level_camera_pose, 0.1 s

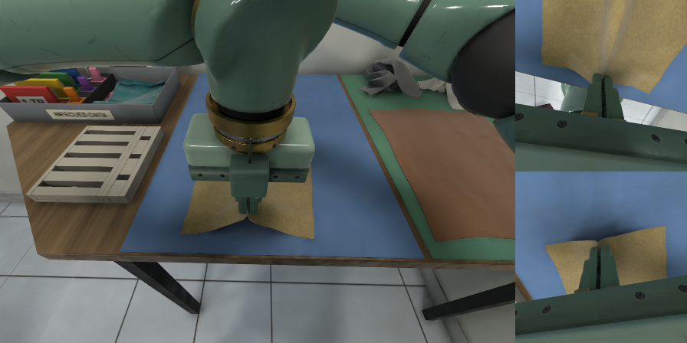R -2 239 389, -3 100 9, 100 3 0, 2. L -12 238 154, -5 100 0, 100 5 1, 2. Base. Head 0 49. Camera 296, 0 75 66, 100 0 0
R499560347497600509600503500002 L497559288495600500600505501002 B500500500 E500500

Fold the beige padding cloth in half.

R496555347493599511600507500000 L493554288491600500600509501000
